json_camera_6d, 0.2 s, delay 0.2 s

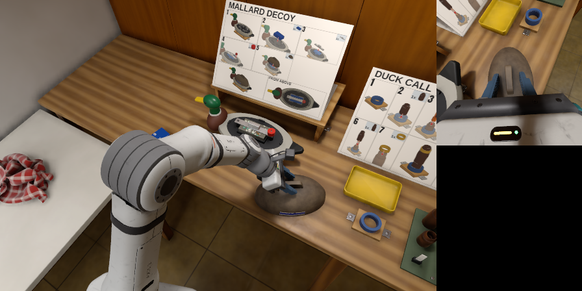R 218 114 903, 68 45 58, -3 81 -59, 42. Base. Camera 900, -9 -59 -80
{"arm": {"position": [0.218, 0.114, 0.903], "rotation": [0.731, -0.388, -0.562, -0.025, 0.807, -0.591], "gripper": 0.042}, "base": [0.000, 0.000, 0.000]}

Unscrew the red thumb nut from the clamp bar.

{"arm": {"position": [0.214, 0.090, 0.876], "rotation": [0.728, -0.320, -0.606, -0.091, 0.832, -0.548], "gripper": 0.038}, "base": [0.000, 0.000, 0.000]}
